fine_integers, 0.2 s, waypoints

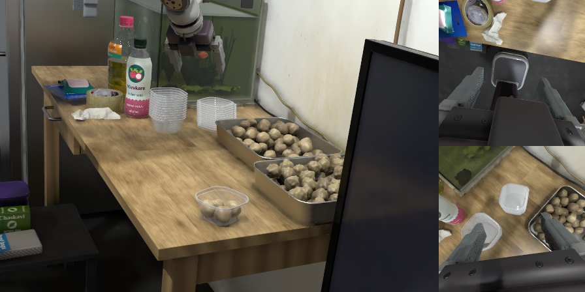R 691 -72 178, 46 42 -78, 76 -64 10, 94. L 448 41 283, 0 0 -100, 0 -100 0, 94. Camera 138 -1291 454, 43 84 -33, 90 -43 9
69069,-7236,17793,-25199,-12223,-9439,9400,44839,4116,28292,-31396,7,20,9400

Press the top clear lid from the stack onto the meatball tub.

71657,-4414,17447,-26260,-9157,-10055,9400,44844,4128,28280,-31406,7,16,9400
